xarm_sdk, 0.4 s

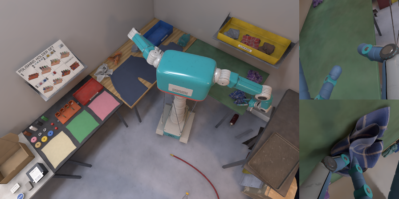R 168 -597 833, 49 60 -64, 42 48 77, 0, tips 0 -4 124, 90 0 114, 0 5 127, -89 0 115. L 310 178 993, 0 -90 -44, -98 -8 17, 36, tips 0 25 123, 95 0 110, 0 -25 123, -97 0 108. Base. Camera -792 -85 2350, 40 22 -89, 35 -93 -8
right.set_servo_cartesian([168.3, -597.1, 832.8, 129.6, -1.2, 139.8])
right.set_gripper_position(0)
right.move_thumb(0.0, -3.8, 124.4)
right.move_index(90.0, 0.0, 113.6)
right.move_middle(0.0, 4.6, 127.2)
right.move_ring(-89.0, 0.0, 114.6)
left.set_servo_cartesian([310.2, 177.8, 993.0, 158.4, -61.6, -66.0])
left.set_gripper_position(243)
left.move_thumb(0.0, 24.8, 123.0)
left.move_index(94.7, 0.0, 110.0)
left.move_middle(0.0, -24.7, 123.3)
left.move_ring(-96.5, 0.0, 108.3)
base.move(0.0, 0.0, 0.0)

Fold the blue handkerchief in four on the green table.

right.set_servo_cartesian([167.5, -598.0, 837.7, 129.6, -1.2, 139.8])
right.move_thumb(0.0, 10.7, 115.6)
right.move_index(80.8, 0.0, 120.0)
right.move_middle(0.0, -19.9, 113.4)
right.move_ring(-85.6, 0.0, 117.4)
left.set_servo_cartesian([310.2, 177.8, 993.0, 158.4, -61.6, -65.9])
left.set_gripper_position(246)
left.move_thumb(0.0, 25.2, 123.0)
left.move_index(96.7, 0.0, 108.0)
left.move_middle(0.0, -24.8, 123.3)
left.move_ring(-96.8, 0.0, 108.2)
